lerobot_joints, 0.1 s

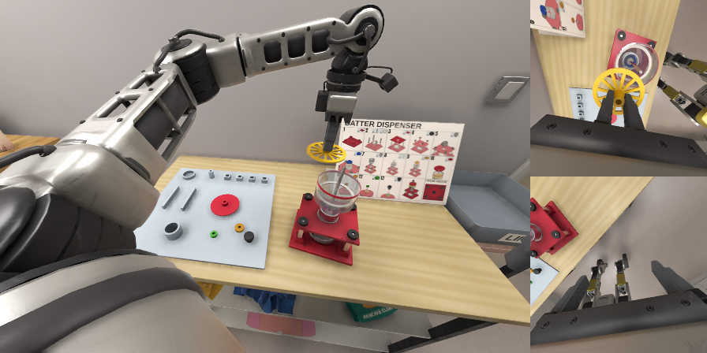R joints 116 48 -93 115 -67 97 -112, 365 -172 330, 0 0 -100, 0 -100 0, 110. L joints 107 34 -91 81 -77 100 -18, 499 174 324, 0 0 -100, -92 -39 0, 18. Torso joints 466. Base. Head 39 39. Camera 107 54 530, 60 49 -63, 63 -78 0
{"right_j1.pos": 116.5, "right_j2.pos": 48.0, "right_j3.pos": -93.2, "right_j4.pos": 115.1, "right_j5.pos": -66.9, "right_j6.pos": 97.2, "right_j7.pos": -111.9, "right_grip.pos": 100, "left_j1.pos": 107.4, "left_j2.pos": 33.9, "left_j3.pos": -91.4, "left_j4.pos": 81.2, "left_j5.pos": -77.0, "left_j6.pos": 100.3, "left_j7.pos": -18.4, "left_grip.pos": 16, "t1.pos": 465.6, "forward.pos": 0.0, "left.pos": 0.0, "turn_left.pos": 0.0, "pan.pos": 38.8, "tilt.pos": 39.1}

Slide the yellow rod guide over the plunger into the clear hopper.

{"right_j1.pos": 116.5, "right_j2.pos": 48.0, "right_j3.pos": -93.2, "right_j4.pos": 115.1, "right_j5.pos": -66.9, "right_j6.pos": 97.2, "right_j7.pos": -111.9, "right_grip.pos": 100, "left_j1.pos": 107.3, "left_j2.pos": 32.0, "left_j3.pos": -91.1, "left_j4.pos": 81.7, "left_j5.pos": -76.7, "left_j6.pos": 100.0, "left_j7.pos": -16.1, "left_grip.pos": 8, "t1.pos": 465.6, "forward.pos": 0.0, "left.pos": 0.0, "turn_left.pos": 0.0, "pan.pos": 38.8, "tilt.pos": 39.1}
